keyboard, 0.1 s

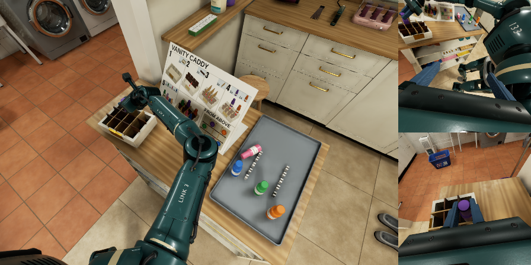R -326 586 530, -72 57 39, 47 0 88, 25. L -606 359 35, 80 59 12, 24 -13 -96, 110. Base. Camera 1542, -1 84 54, 100 1 0

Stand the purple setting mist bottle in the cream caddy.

R> x25
